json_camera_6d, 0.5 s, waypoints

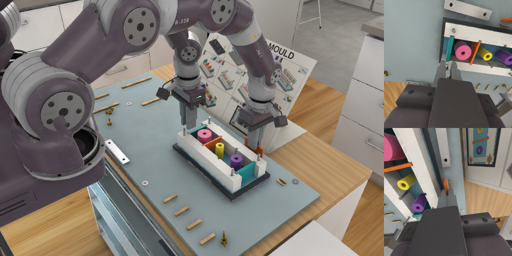R 172 41 951, 0 79 61, 81 -36 46, 5. L -10 -17 970, 1 80 60, 58 49 -65, 15. Base. Camera 687, 0 -80 -61
{"right": {"position": [0.172, 0.041, 0.951], "rotation": [-0.583, -0.494, 0.645, 0.813, -0.356, 0.462], "gripper": 0.005}, "left": {"position": [-0.010, -0.017, 0.970], "rotation": [0.815, -0.355, 0.457, 0.579, 0.489, -0.652], "gripper": 0.015}, "base": [0.000, 0.000, 0.000]}

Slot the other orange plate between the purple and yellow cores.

{"right": {"position": [0.152, -0.005, 0.903], "rotation": [-0.190, -0.596, 0.780, 0.982, -0.114, 0.152], "gripper": 0.000}, "left": {"position": [-0.025, -0.065, 0.934], "rotation": [0.979, -0.126, 0.159, 0.203, 0.595, -0.777], "gripper": 0.015}, "base": [0.000, 0.000, 0.000]}
